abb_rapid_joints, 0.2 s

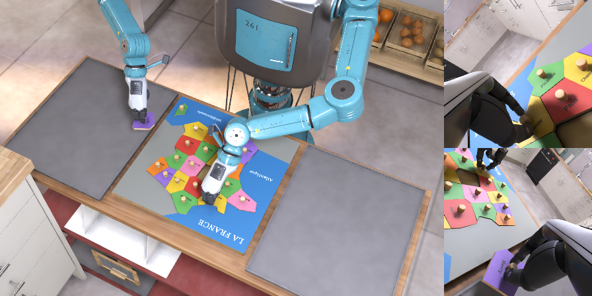R joints 74 64 -80 119 52 -54 38, 492 -237 83, -1 -2 -100, 91 41 -2, 2, tips 16 34 125, 16 58 126, 6 45 63. L joints 89 18 -103 78 46 -57 73, 620 67 40, 0 2 -100, -100 9 1, 9, tips 15 -30 124, 15 -63 125, 6 -44 70. Torso joints 264. Base. Camera 1258 395 1281, -52 -25 -81, -45 90 1
T_ROB_R: MoveAbsJ [73.8,64.0,-80.1,118.6,52.1,-54.1,38.1], vmax, fine, tool0;
T_ROB_R: g_MoveTo 2.0;
T_ROB_R: Set_thumb [15.7,34.3,124.7];
T_ROB_R: Set_index [16.1,57.5,125.9];
T_ROB_R: Set_middle [6.3,45.0,63.1];
T_ROB_L: MoveAbsJ [89.2,17.9,-103.1,77.6,46.4,-57.0,72.8], vmax, fine, tool0;
T_ROB_L: g_MoveTo 8.5;
T_ROB_L: Set_thumb [15.2,-29.9,124.2];
T_ROB_L: Set_index [15.2,-63.4,125.3];
T_ROB_L: Set_middle [6.4,-43.5,70.0];
Set_torso [264.1];
Set_base [0.0,0.0,0.0];

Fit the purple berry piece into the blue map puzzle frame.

T_ROB_R: MoveAbsJ [76.9,52.9,-81.1,111.9,59.3,-55.2,25.3], vmax, fine, tool0;
T_ROB_R: g_MoveTo 0.0;
T_ROB_R: Set_thumb [16.3,43.9,121.6];
T_ROB_R: Set_index [17.8,47.8,122.8];
T_ROB_R: Set_middle [6.3,45.1,63.1];
T_ROB_L: MoveAbsJ [91.3,20.8,-102.2,81.9,48.0,-58.2,71.0], vmax, fine, tool0;
T_ROB_L: g_MoveTo 13.9;
T_ROB_L: Set_thumb [15.2,-26.7,124.2];
T_ROB_L: Set_index [15.4,-66.7,125.2];
T_ROB_L: Set_middle [6.4,-43.5,72.0];
